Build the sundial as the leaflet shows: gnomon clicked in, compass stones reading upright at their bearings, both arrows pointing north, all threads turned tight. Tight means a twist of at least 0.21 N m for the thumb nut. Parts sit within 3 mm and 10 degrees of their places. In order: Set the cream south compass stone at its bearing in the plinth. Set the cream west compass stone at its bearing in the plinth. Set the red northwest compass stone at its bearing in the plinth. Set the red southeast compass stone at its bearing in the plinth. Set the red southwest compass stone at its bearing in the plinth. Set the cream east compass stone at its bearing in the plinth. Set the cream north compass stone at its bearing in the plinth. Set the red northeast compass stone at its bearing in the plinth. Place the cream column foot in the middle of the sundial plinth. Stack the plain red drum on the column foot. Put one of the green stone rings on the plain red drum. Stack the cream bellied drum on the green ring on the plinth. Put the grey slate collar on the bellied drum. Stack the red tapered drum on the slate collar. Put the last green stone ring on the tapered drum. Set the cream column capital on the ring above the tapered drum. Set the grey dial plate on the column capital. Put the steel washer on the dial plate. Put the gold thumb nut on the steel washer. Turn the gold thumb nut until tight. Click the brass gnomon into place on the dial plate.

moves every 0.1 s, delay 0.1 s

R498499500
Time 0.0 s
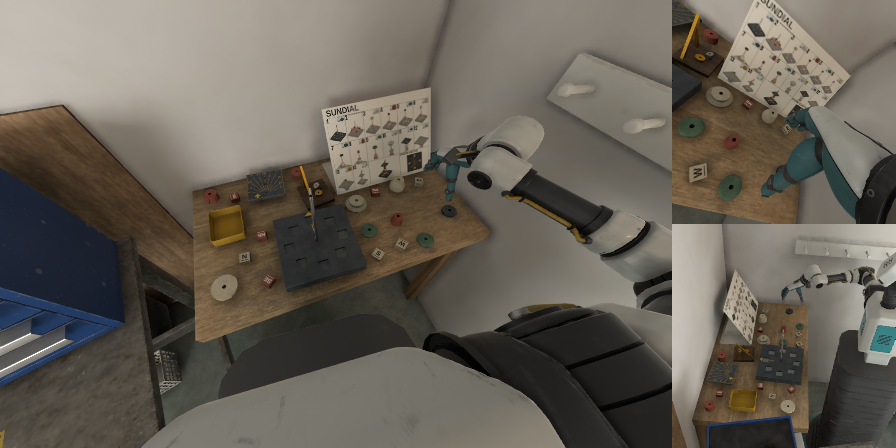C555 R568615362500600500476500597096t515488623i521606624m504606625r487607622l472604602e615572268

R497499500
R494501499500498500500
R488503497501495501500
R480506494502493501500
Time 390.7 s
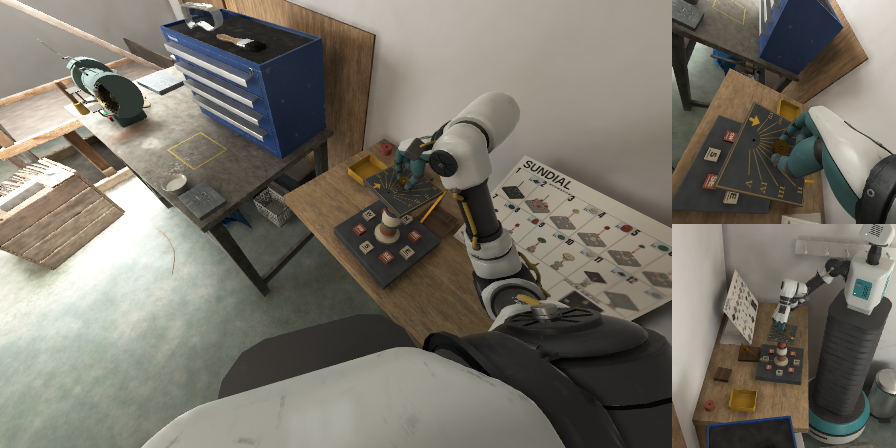C555 R538599347500600497461502592010t517529624i516565625m507545563r490543556l478541551e577611284

hold
hold
Rt508531488i504473489
Rt503511497i501490497
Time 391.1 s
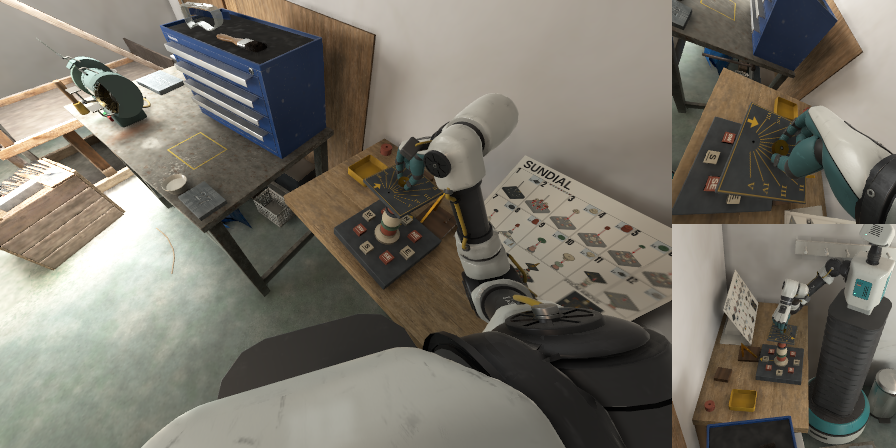C555 R538599347500600497466502594010t517529624i516565625m507545563r490543556l478541551e574612284

Rt500499500i499501500
Rt500497500i499503500
Rt501495500i499504500
Rt500489500i499510500m500499505r500498504l500500503
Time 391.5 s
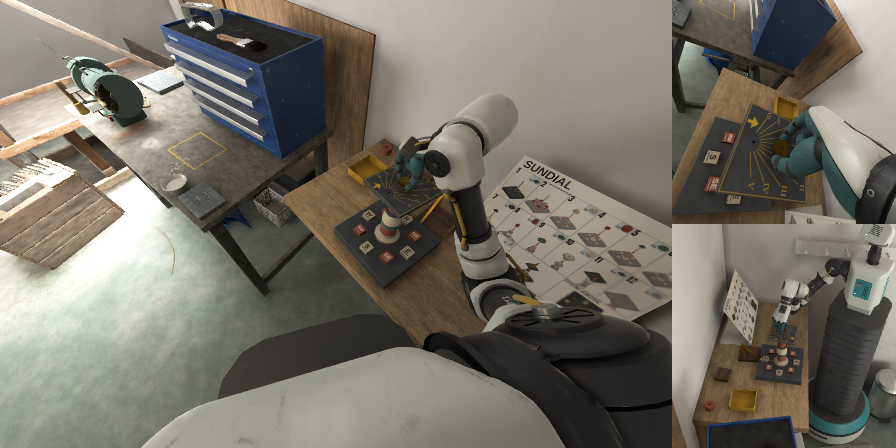C555 R539599347500600497467502594015t516526624i517568625m507545563r490543556l478541551e574613285

Rt499491500m500498507l500499503
Rt499496500i499503500m500498507r500498507l501498506
R498499500t499500500m500500506r500500504l500499503
Rm500501504r500500504l500500502
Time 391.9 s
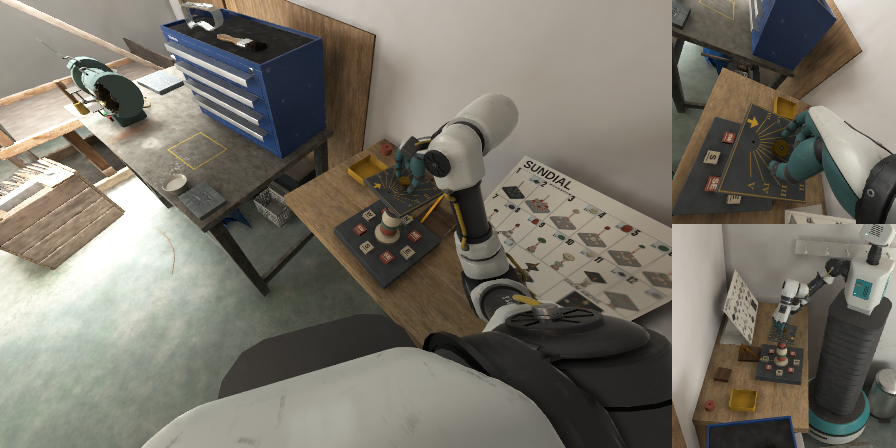C555 R539599347500600497467502594026t516518624i515576625m507543569r490541560l478540554e574612285

Rm500501503l500500502
Rr500500502
Rr500500502
Rl501500501
R498499500500498499500r500499501l501500501
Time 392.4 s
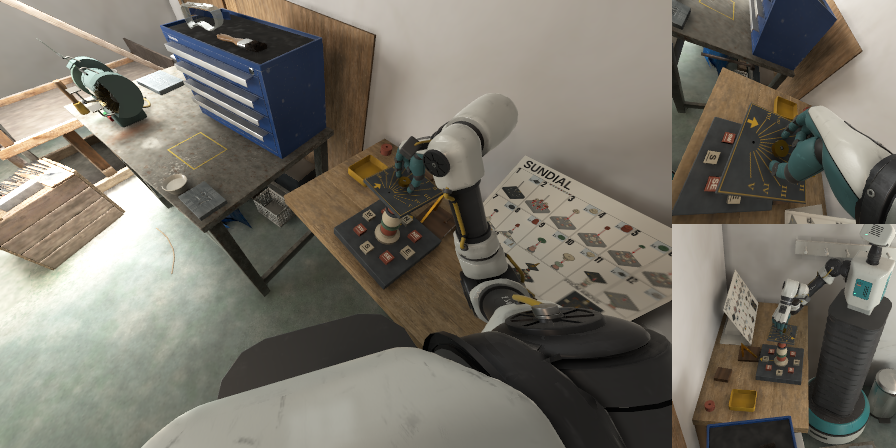C555 R539599347500600497467502594025t515519625i515574625m507543574r490541565l478540558e573613285

R498499500500493499500
R498498500500485500500
R499498499500478500500
R499498499500473500500
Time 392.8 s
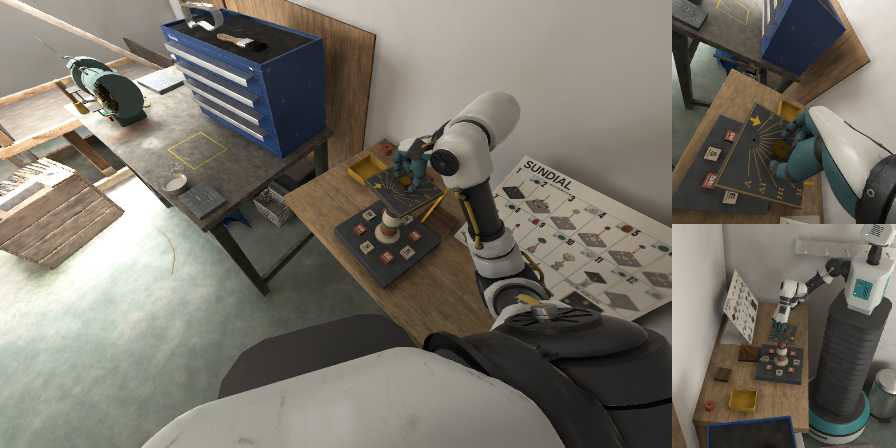C555 R539599348501600497454503589025t515519625i515574625m507543574r490540566l479540559e580609284

R498499499500469501500
R497499500500466501500
R497498500500465501500
R497498501500465500500
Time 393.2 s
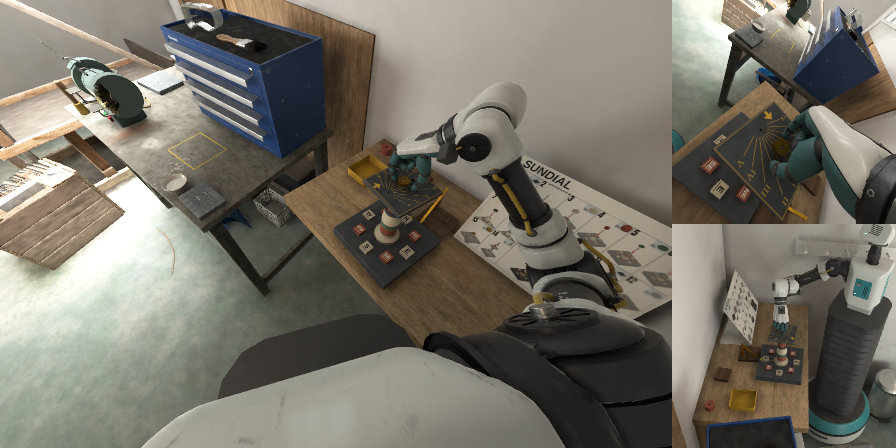C555 R538599347502600498421503561025t515519625i515574625m507543574r490540566l479540559e596596282

R498499501500466500500
R497499501500469500500
R498498500500474500500
R499498499500480500500
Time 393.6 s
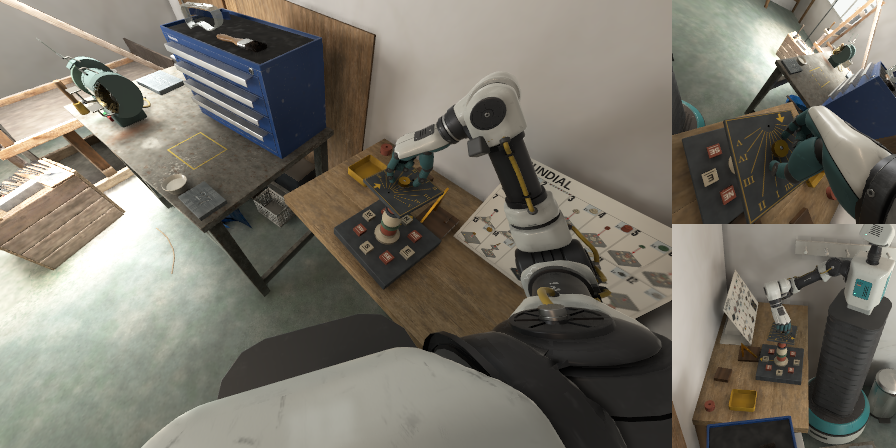C555 R538599348503600499402503517025t515519625i515574625m507543574r490540566l479540559e590596289

R499499499500486500500
R499499499500491500500
hold
hold
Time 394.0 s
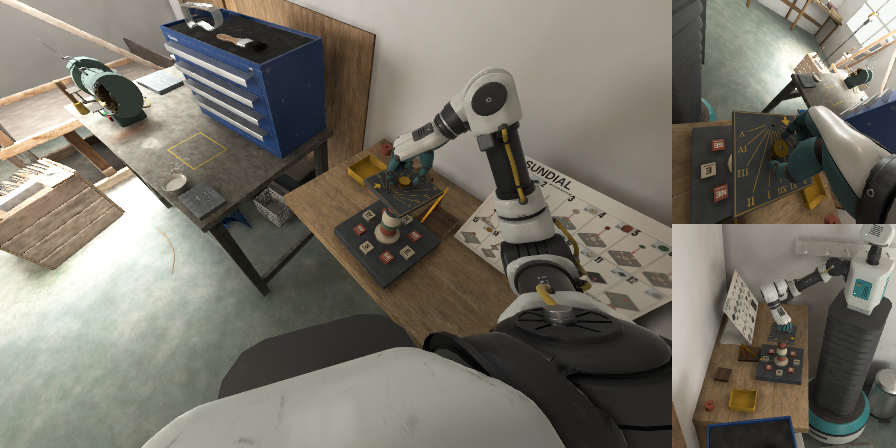C555 R538599348503600499400503502025t515519625i515574625m507543574r490540566l479540559e587596292

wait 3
Rt500505500i500495500
hold
Rt500505500i500495500
Rt500505500i500495500
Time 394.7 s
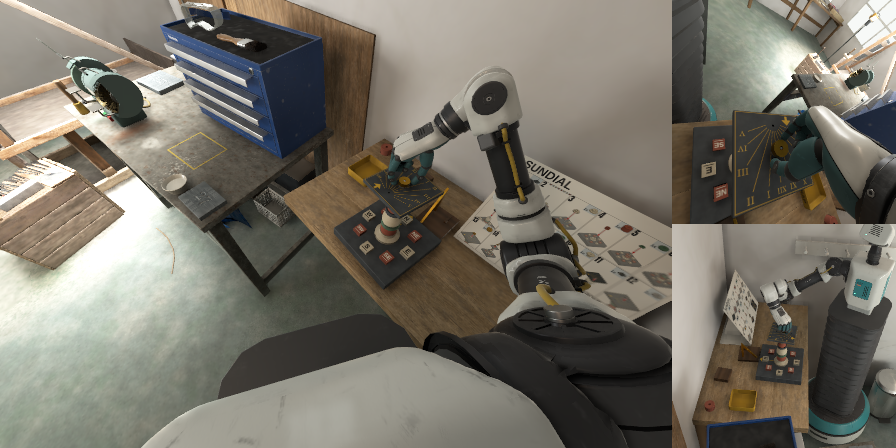C555 R538599348503600499400503503019t515523625i515570625m507543574r490540566l479540559e587596292

Rt500505500i500495500
Rt500505500i500495500
Rt499500500i500495500
Rt500508498i501492498
Rt502524492i504478492m500500498r500500498l500500498
Rt504537484i506466483m500500497r500500497
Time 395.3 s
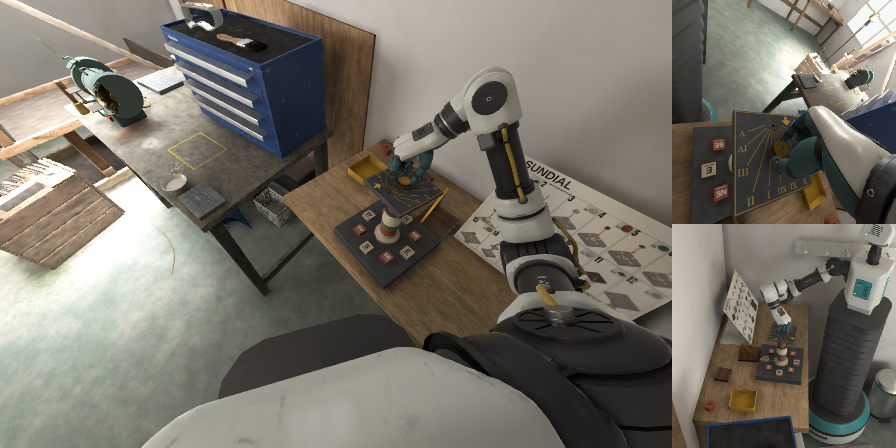C555 R538599348503600499400503503011t515528624i515564625m507544573r490540565l479540559e587596292

Rt505539482i507464481m500500497r500500497l501500497
Rt504539482i506463481m500500497r500500497
Rm500500497r500500497l501501498
Rt505539482m500500497r500500497l500500498
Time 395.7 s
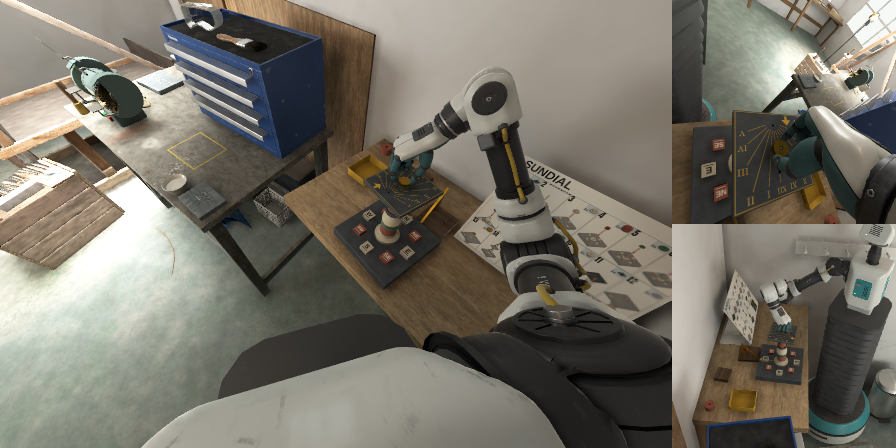C555 R538599348503600499400503503010t515529624i516564625m507544569r490540562l479540555e587596292

Rm500500497r500500497l500500498
R499498499500501500500
R499498499500505500500m500500497r500501497l500501498
R499498499500509500500
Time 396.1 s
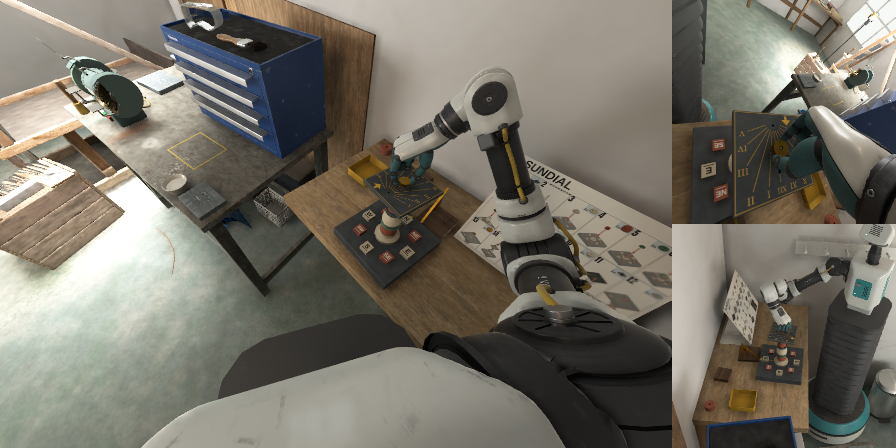C555 R538599348503600499400503505010t515529624i516564625m507544566r490540559l479540553e588596291

R499498499500510500500
R499498499500510500500m500501498r500501499l500501499
R499498499500509500500
R499498500500509500500
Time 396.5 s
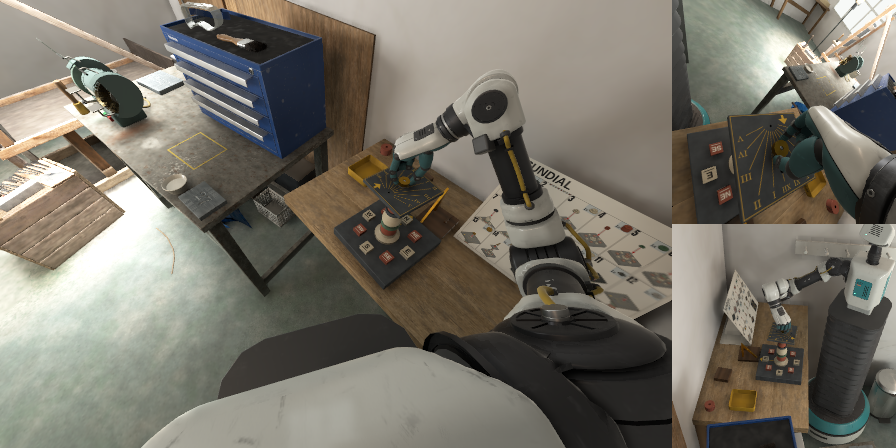C555 R538599348502600499402503517010t513529624i516564625m507544564r490541557l478541552e591595290

R499498500500509499500t509539482r499501499
R499498500500509499500
R499498500500509500500
R499498500500509500500t512539482r500501499
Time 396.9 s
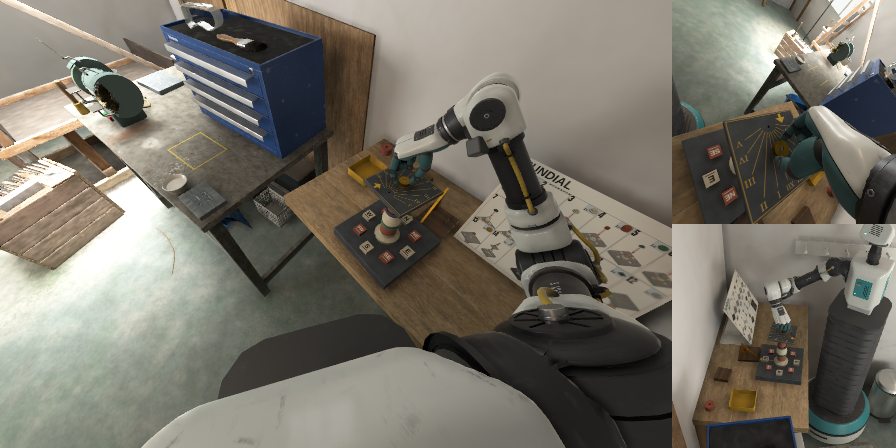C555 R538599348503600498404503529010t511529624i517564625m507545563r490542556l478542551e593595288

R499498500500509500500
R499498500501509500500
R499498500501507500500t514539481i506464481
R499498500500505499500
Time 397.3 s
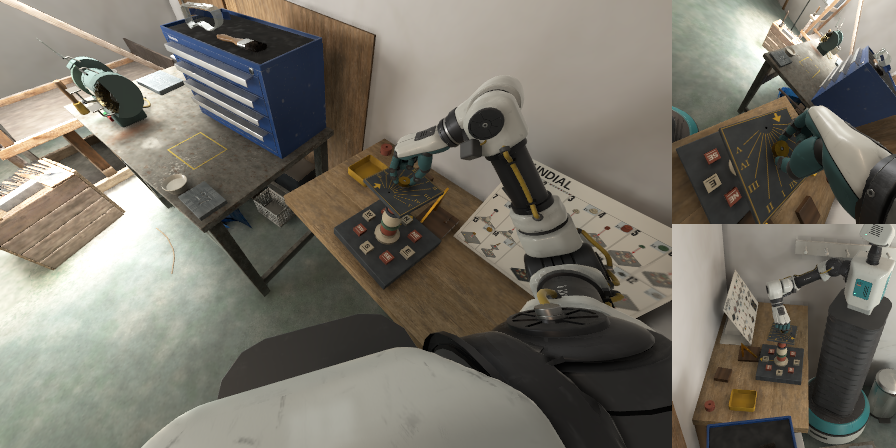C555 R538599347502600498408502540010t509529624i517563625m507545563r490543556l478542551e595594285

R499498501500504499500
R499498501500504499500t516539481
R500498501500504500500
R500498501500504500500t517540481
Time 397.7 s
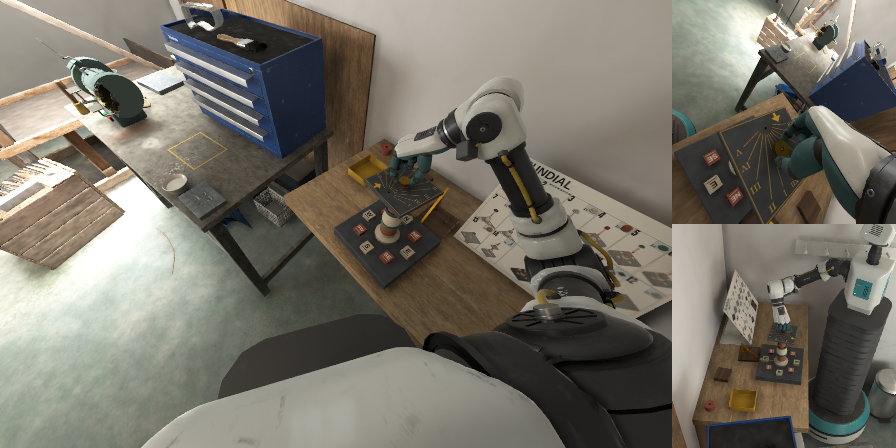C555 R538599348502600498410503544010t509529624i516563625m507545563r490543556l478542551e596594285

hold
R499498500500503499500
R499498500500504500500
R499498500500504500500t516540480i507465482
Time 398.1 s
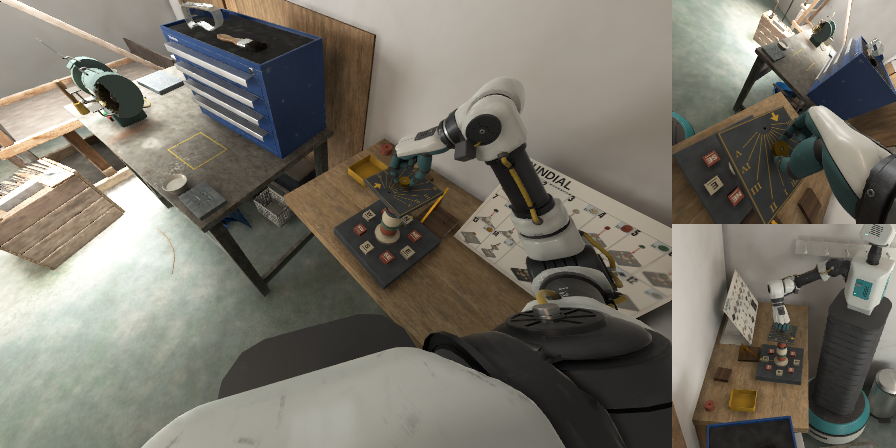C555 R538599348502600498412503547010t511529624i516564625m507545563r490543556l478542551e596594284

R499498500500504500500
R499498500500504499500
R499498500500504499500
R499498499501504500500
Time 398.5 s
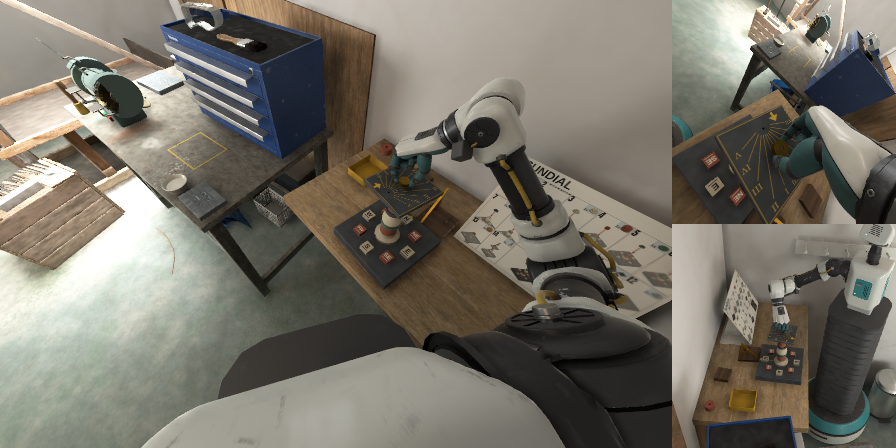C555 R538599348502600497414503551011t514528624i515564625m507545563r490543556l478542551e596594284

R499498499500504500500
R499498499500504500500
R499498499500504500500
R499498499500504500500
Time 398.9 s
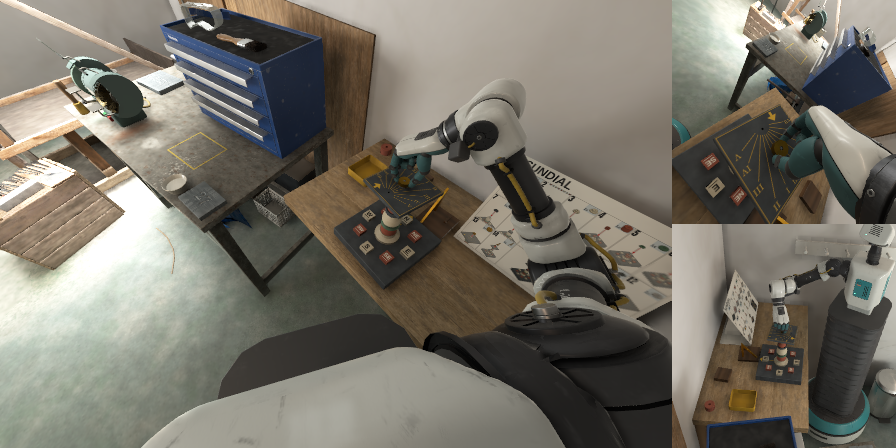C555 R538599348502600498416503554010t515529624i515564625m507545563r490543556l478542551e596594283

R498498499500504500500
R498498499500504499500
R499498499500504500500
R499498499500504500500
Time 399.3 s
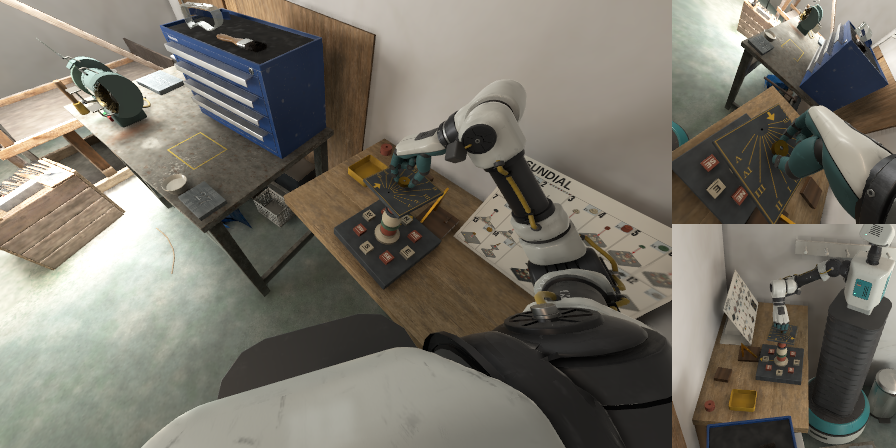C555 R538599348502600497419503558010t515529624i515564625m507545563r490543556l478542551e596594283

hold
R498498499500504499500
R499498499500506499500
R499498499500509500500
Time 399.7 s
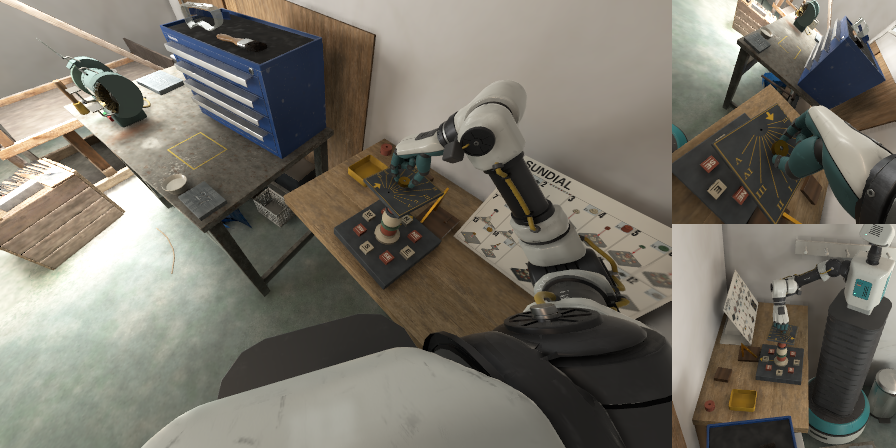C555 R538599348502600497422503562010t515529624i515564625m507545563r490543556l478542551e596595282

R499498499500510500500
R499498499500510500500
R498498499500510500500
R498498499501510500500
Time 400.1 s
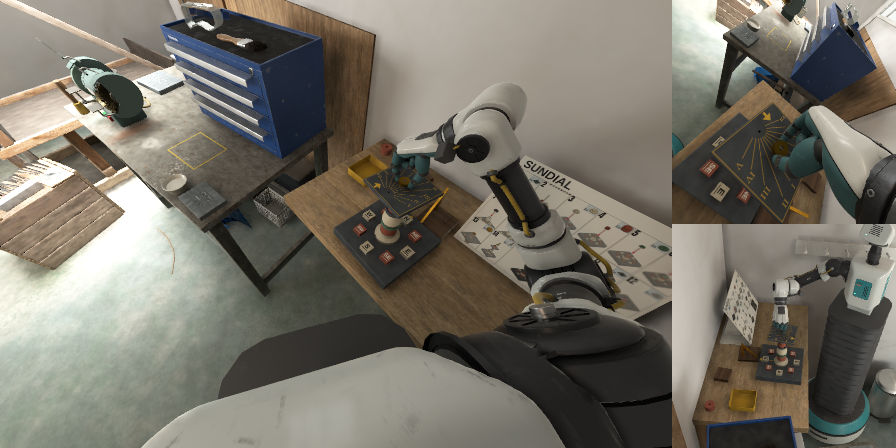C555 R538599348501600497429503570010t515529624i515564625m507545563r490543556l478542551e596596282

R499498499501510499500
R499498499500510499500
R498498499500510499500
R498498499500509500500t514540480i508465483
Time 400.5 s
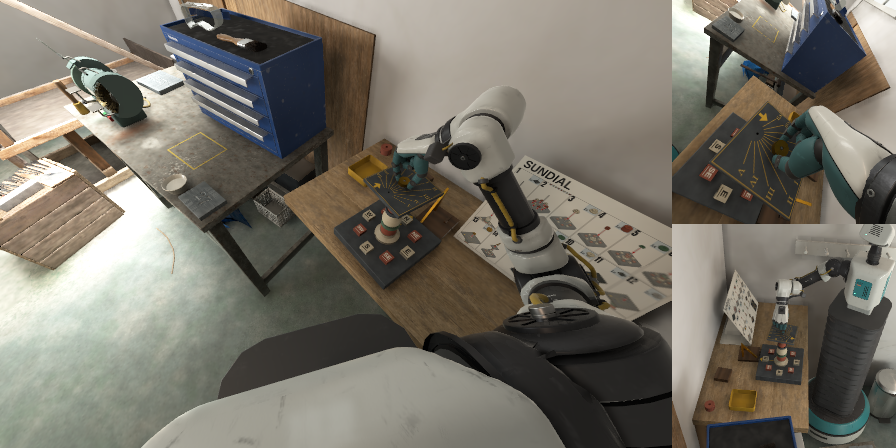C555 R538599348501600497439503579011t514529624i515564625m507545563r490543556l478542551e592601282

R499498499500506500500
hold
hold
Rt511531488i505472489
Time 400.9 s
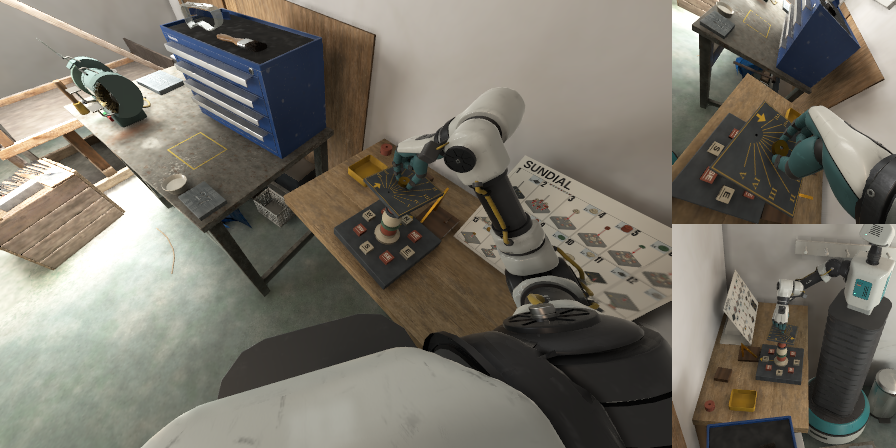C555 R538599348501600497443503582011t515529624i515564625m507545563r490543556l478542551e590602282

R498499499t504511497i501490497
Rt500499500i500501500
R498498499t500497500i499503500
Rt501495500i500504500
R499498501t501489500i500510500m500499505r500498504l501498502
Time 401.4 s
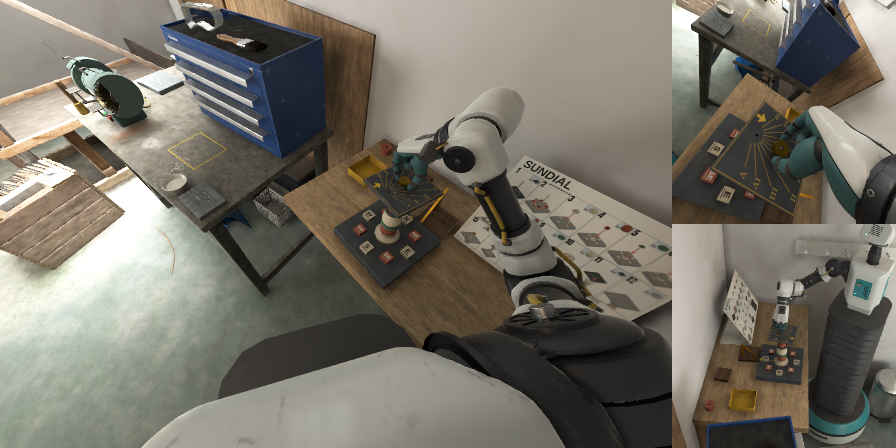C555 R538599348501600497443503582015t515526624i515567626m507545563r490543556l478542551e590602282

R501491504t500492500m500498507r500499504l501497503
R504483510t500496500i500504500m500498507r500498507l500498505
R511479524500499500500m499500506
R519483540500498500500t500501500r500500504l501500503
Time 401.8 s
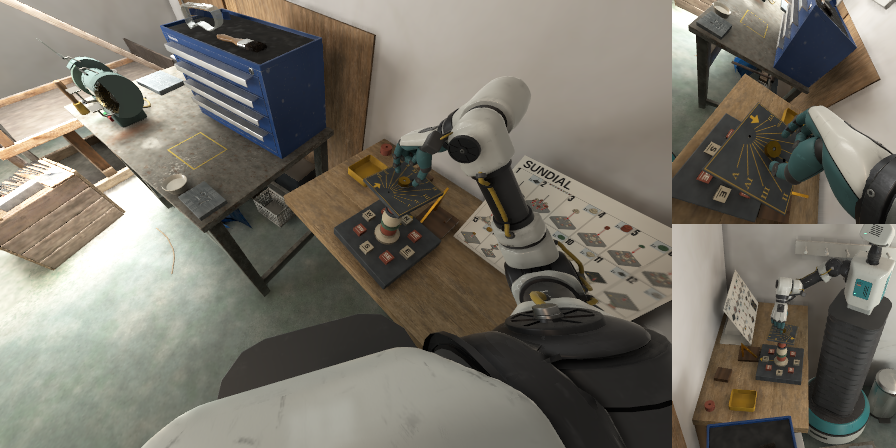C555 R540595350501600497443503582026t515518624i515576626m507542570r490541562l478539555e590601285

R528490551500498500500m500501503r500500502l501500502
R535496552501498500500t500501500r500500502
R546499544502497500500r500500502l500500502
R555501531
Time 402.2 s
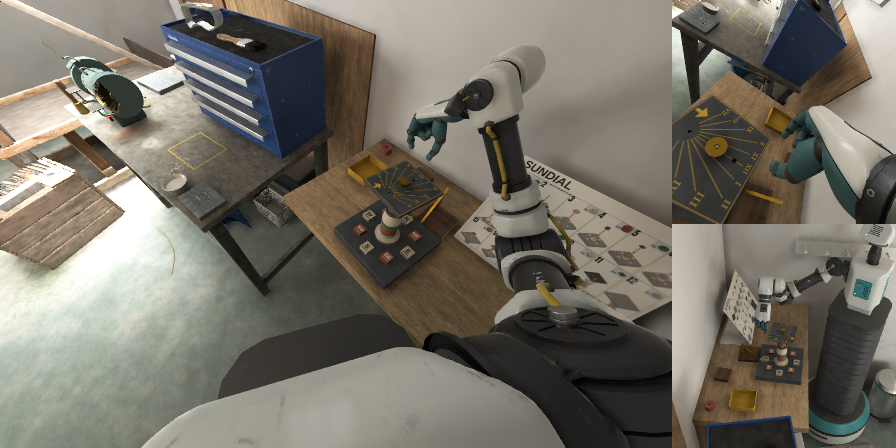C555 R552592369500600497441503580025t515519624i515575626m507543574r490540565l479539558e585596294

R559503516502498500500r500500501
R558507505502498500500
R549520498501497500500
R538536497501497500500
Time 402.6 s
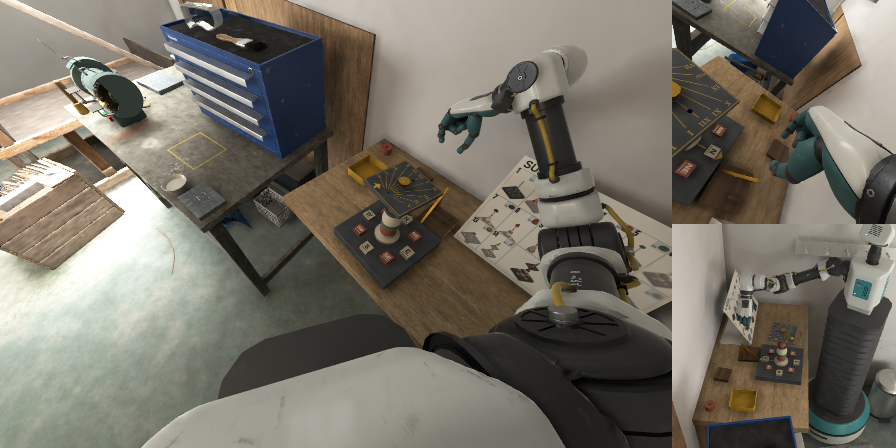C555 R575595376500600499438501578025t515519624i515575626m507543574r490540566l479539559e597585291

R525552498501497500500
R517558499
R509555499501499500500
R504546499501499499500
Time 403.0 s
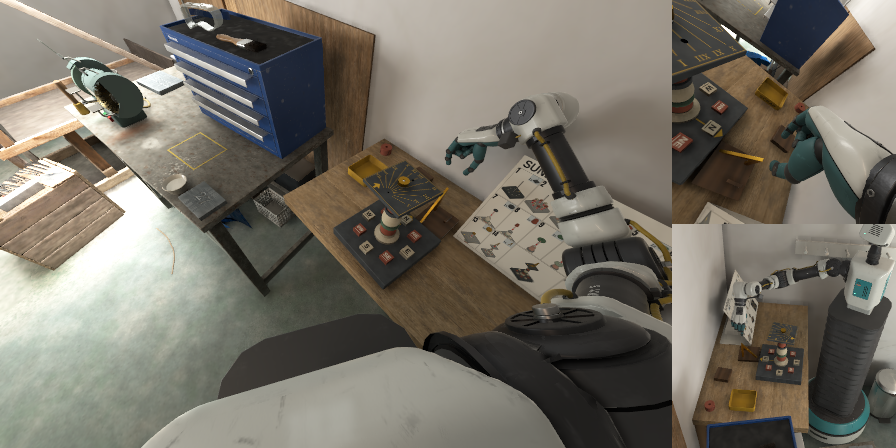C555 R585616376500600499435501576025t515519624i515575626m507543574r490540566l479539559e604584282

R501534499
R499522499
R499510499500500500500
hold
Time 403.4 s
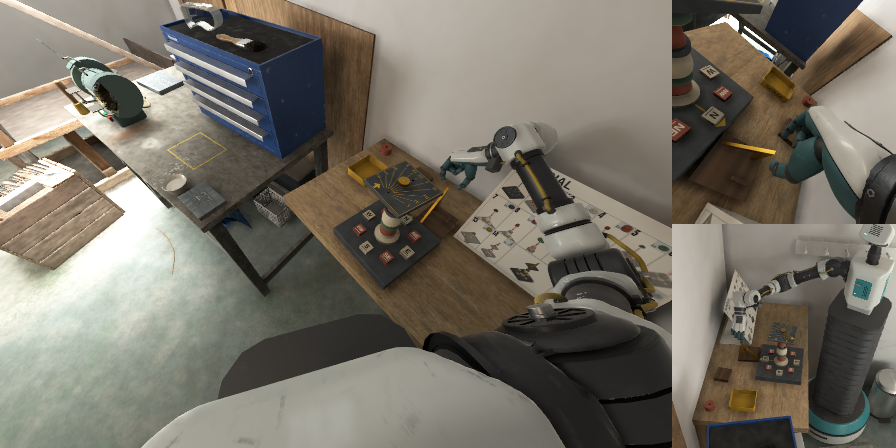C555 R586630375500600500434501575025t515519624i515575626m507543574r490540566l479539559e601591280

hold
hold
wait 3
R499505499t500504499i500496499
R498513499t501516497i502484497m500500498r500500498l500500499
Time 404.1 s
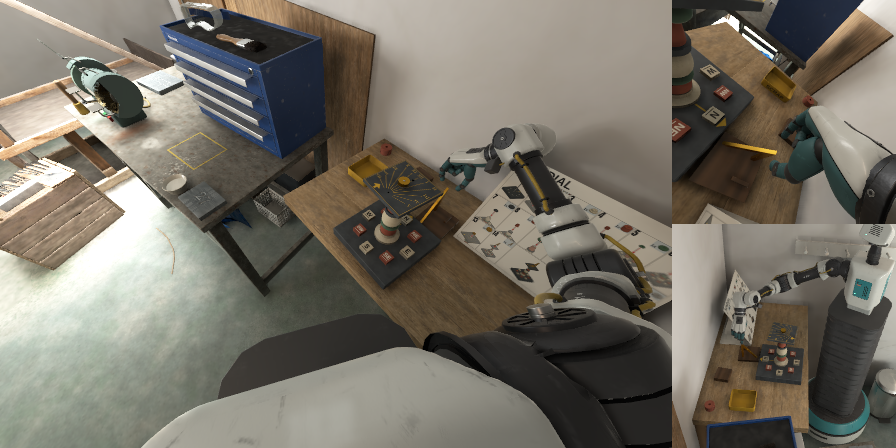C555 R586630376500600500434500575024t515520624i515574625m507543574r490540566l479539559e601591280

R498519499t500505499i500494499m499500500r500499500l501500500
R499520499t501516496i502484496m500500498r500500498l500501498
R499518499t499494502i498506502m500500501r500500501l500500501
R499515499i499507502l500500501
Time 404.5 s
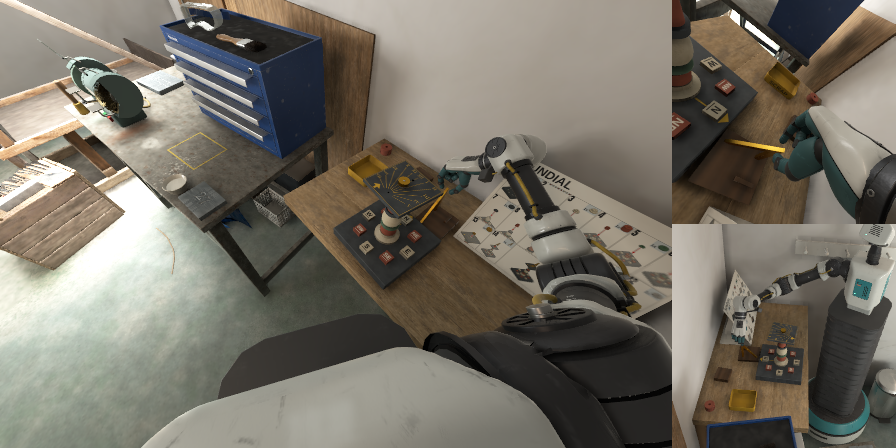C555 R586638376500600500434500575004t516533622i517560623m506543573r490540565l478539558e598595279

R499507499
hold
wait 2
R499499499
Rt501507500i500495500
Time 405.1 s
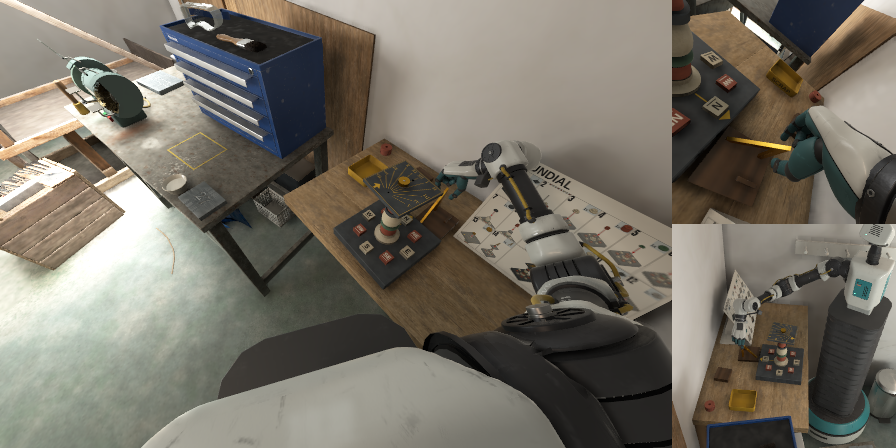C555 R586641376500600500434500575018t515523625i515570625m506543574r490540566l479539559e597596280

hold
Rt500507500i499495500
Rt500505500i500495500
Rt499505500i500494500
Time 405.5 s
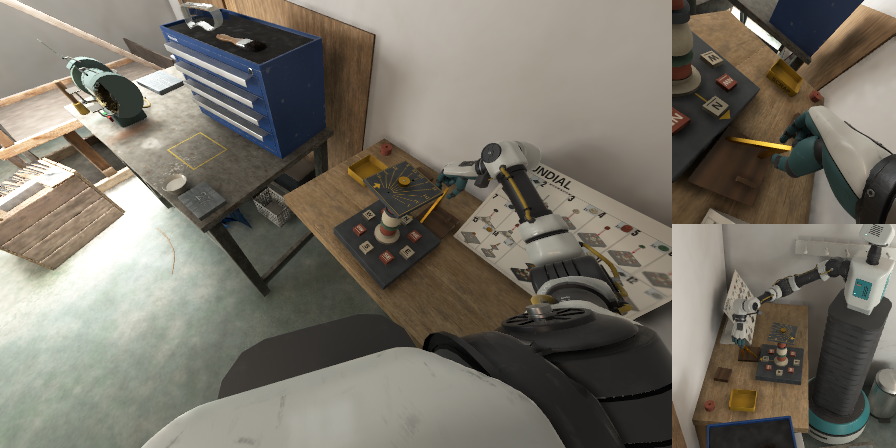C555 R586641376500600500434500575008t515531625i515564626m506543574r490540566l479539559e597596279

Rt500505500i501494500
Rt500505500i501494500
Rt500505500i501494500
Rt500505500i501494500
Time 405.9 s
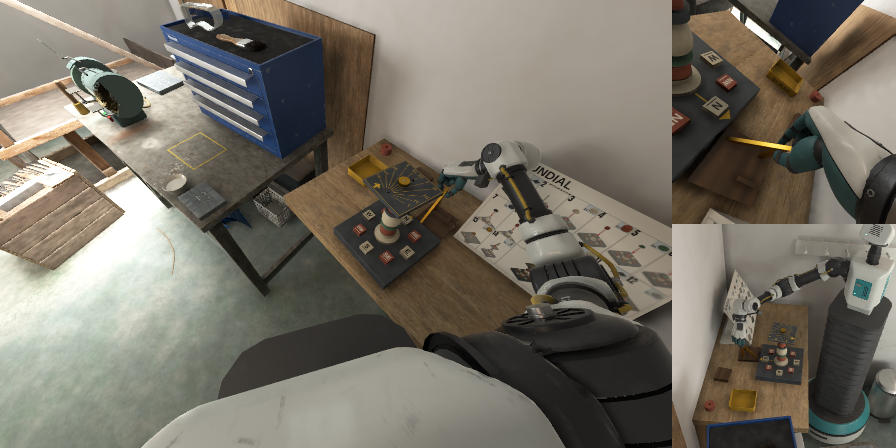C555 R586641376500600500434500575000t515536625i516558626m506543574r490540566l479539559e597596280

Rt500503499i500497499
Rt501507497i501492497m500500499r500500499l500500499
Rt501512495i502488495m500500497r500500497l501500497
R497496498t501514495i502487495
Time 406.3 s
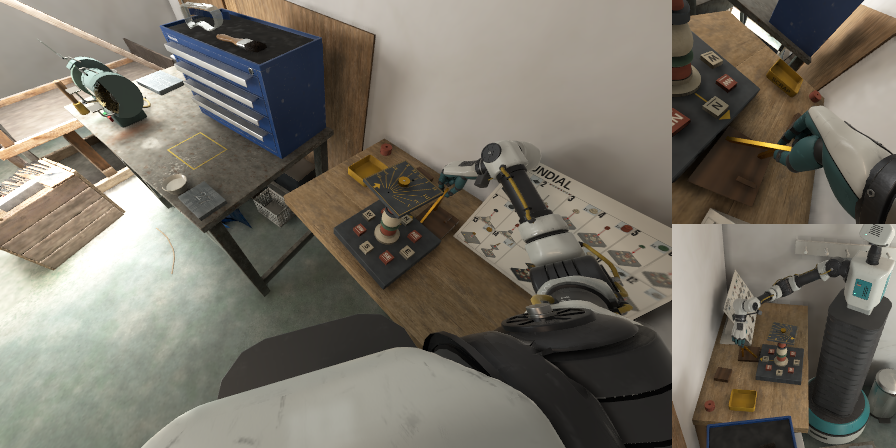C555 R586641376500600500434500575000t515537624i516556626m506544573r490540565l479539558e597596279

R494492495t501514495i502487495m500500497r500500497l501501497
R491489492m500500497r500500497l501500498
R490486490m500500497l500500498
R491484491m500500497r500500497l500500498
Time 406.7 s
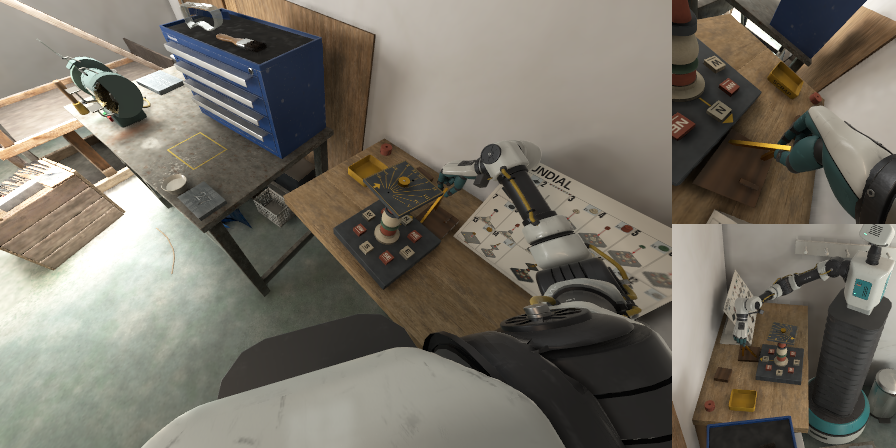C555 R583638373500600500434501575000t515538624i516556626m506544569r490540561l479539555e600594277

R492482493
R494483495m500500497r500501497l500501498
R497484498
R498488499m500500497r500501498l500501498
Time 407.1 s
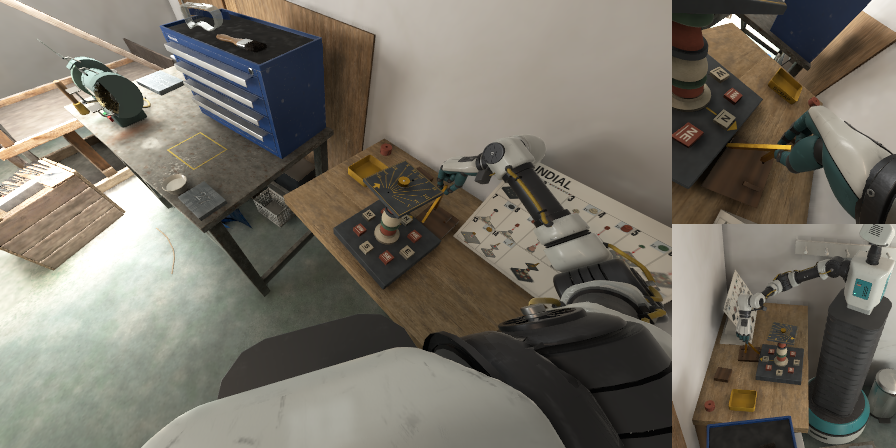C555 R581632371500600500434500575000t515538624i516556626m507544566r490541558l479540553e603591275

hold
R499497499
Rt502513496m500501498r499501499l500501499
hold
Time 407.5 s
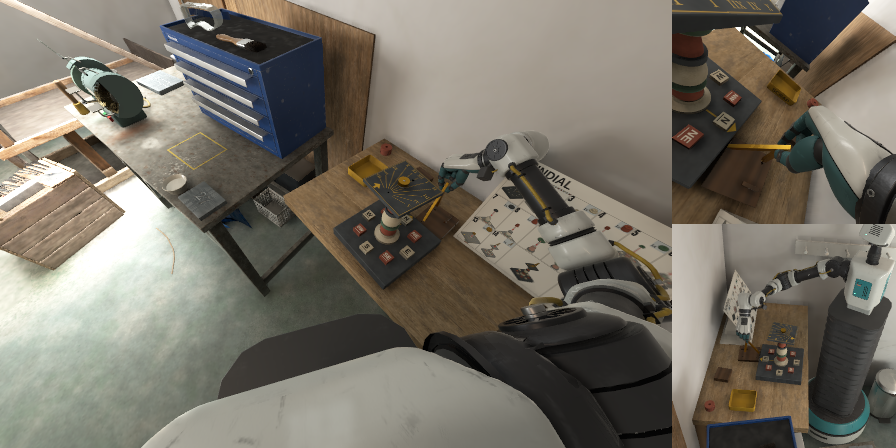C555 R581631371500600500434500575000t514538624i516556626m507544563r490541557l478541551e604590275

hold
Rr500501499
hold
hold
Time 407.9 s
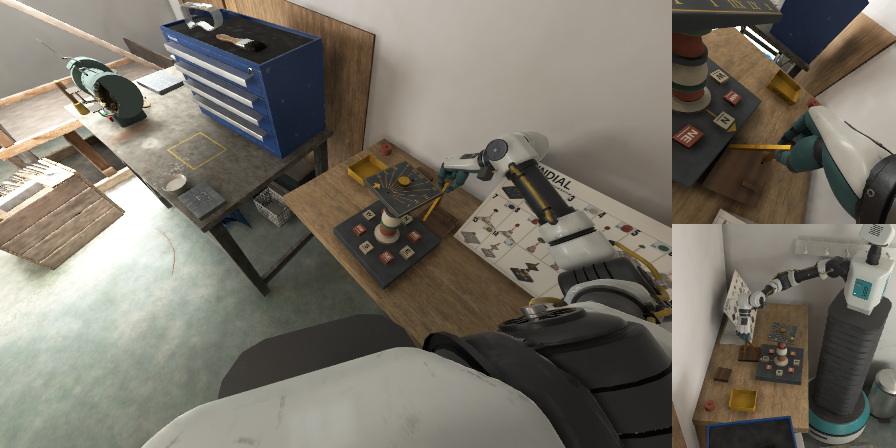C555 R581631371500600500434500575000t515538624i516556626m507545562r490542556l478542551e604590275

R499487499
R499475499
R499457499
R498445499
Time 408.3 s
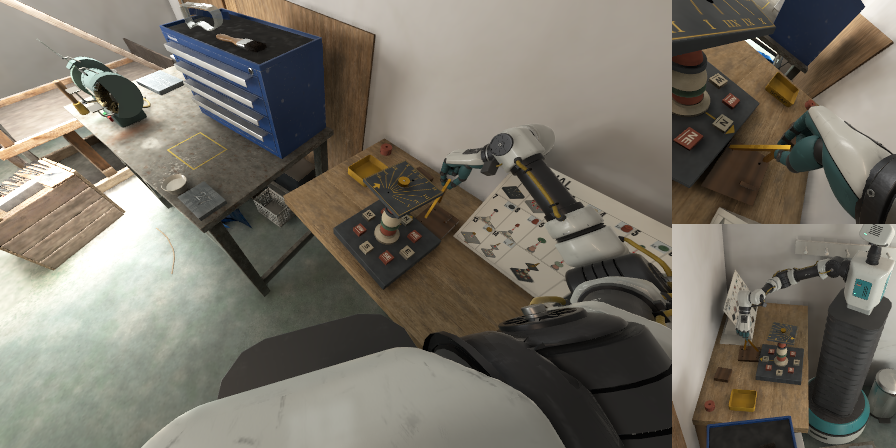C555 R581625371500600500434500575000t515538624i516556626m507545562r490543556l478542551e605587275

R497433498
R496430497
R494428497
R493429497
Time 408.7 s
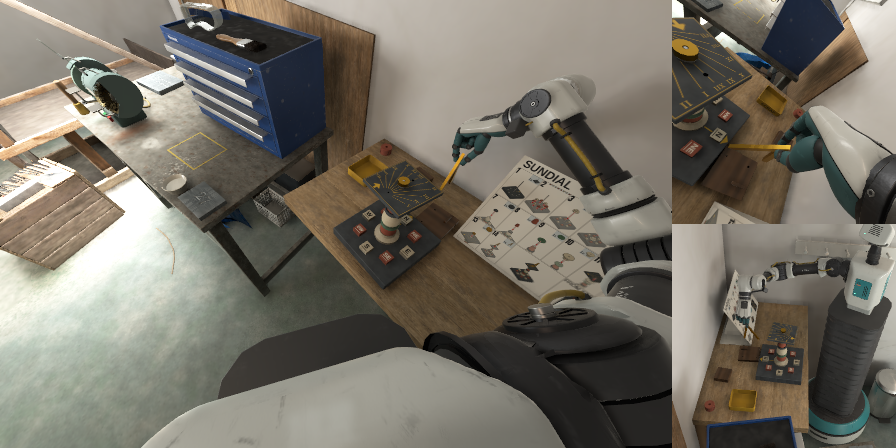C555 R580596371501600500434500576000t515538624i516556626m507545562r490543556l478542551e609573280

R490431495500501500500
R487434493500503500500
R482445490500504500500
R477458487500505501500
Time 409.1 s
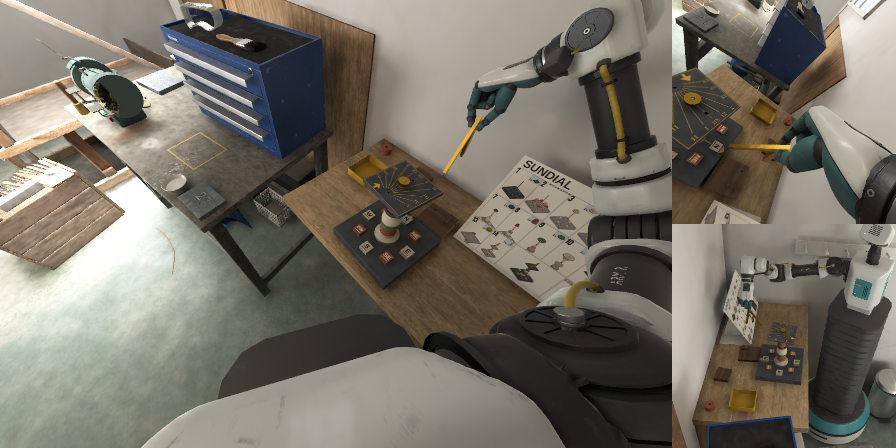C555 R576571368500600501437500578000t515538624i516556626m507545562r490543556l478542551e604572290

R466476481500507501500t503514495
R456489475500509501500
R446497469500510500500
R443499468500511500500
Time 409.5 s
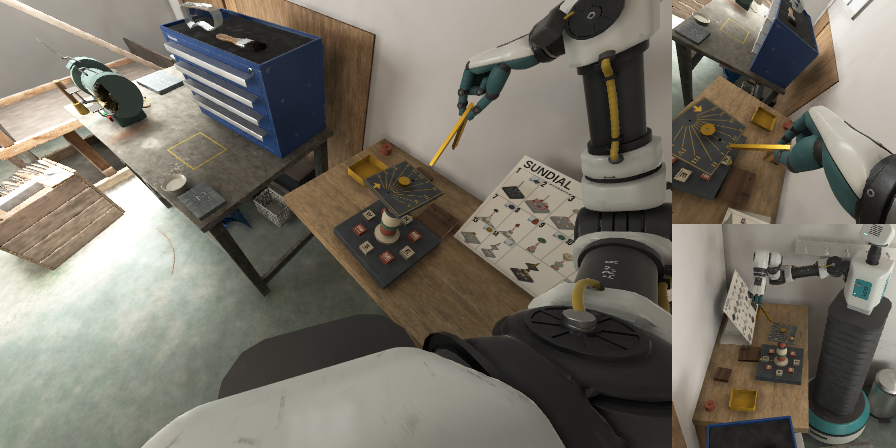C555 R560565360500600501446499584000t515538624i516556626m507545562r490543556l478542551e602574292

R447504472501509501500
R456509478500507501500
R472513486500504501500
R486513493500502500500
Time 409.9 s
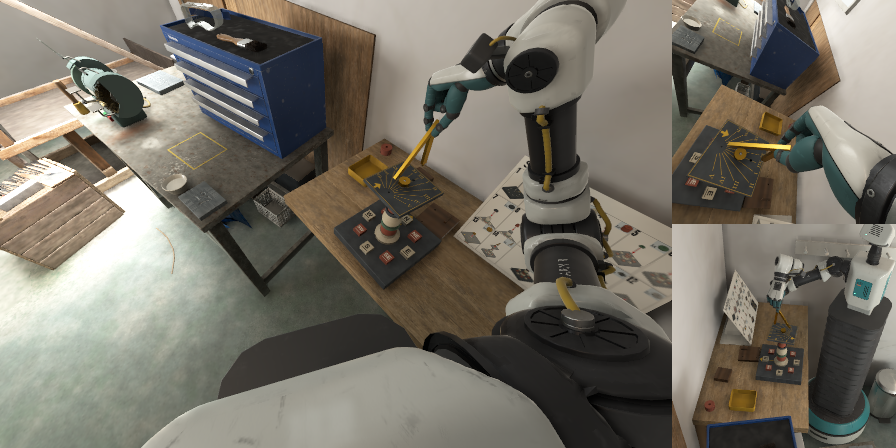C555 R543569350499600502455498589000t515538624i516556626m507545562r490543556l478542551e589587299

R496509497500501500500
hold
hold
hold
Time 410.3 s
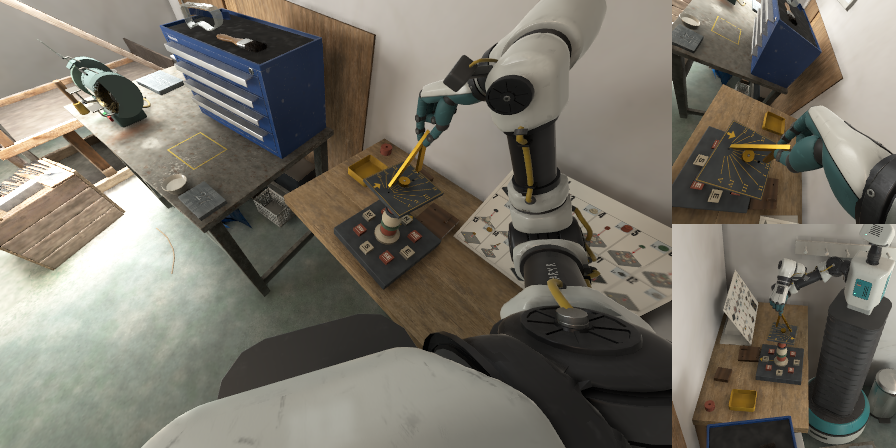C555 R542572350499600502456498590000t515538624i516556626m507545562r490543556l478542551e588589297

hold
hold
hold
hold
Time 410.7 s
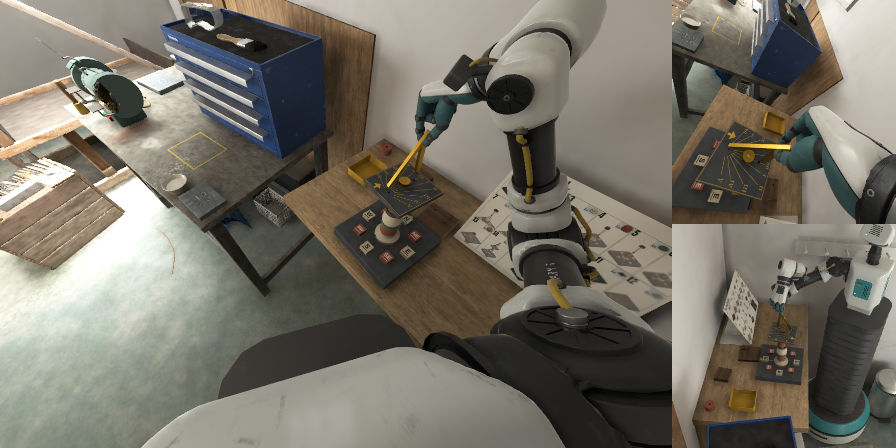C555 R542571350499600502456498590000t515538624i516556626m507545562r490543556l478542551e588589297

hold
hold
hold
hold
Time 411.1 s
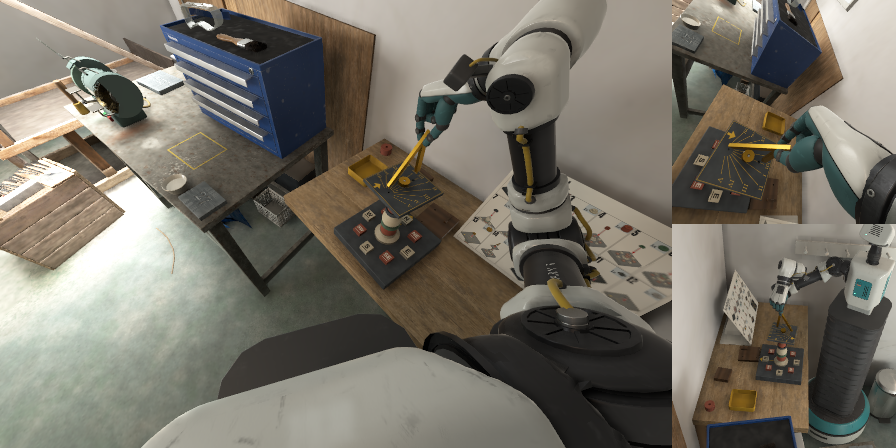C555 R542572350499600502456498590000t515538624i516556626m507545562r490543556l478542551e588589297

hold
hold
R497497500
hold
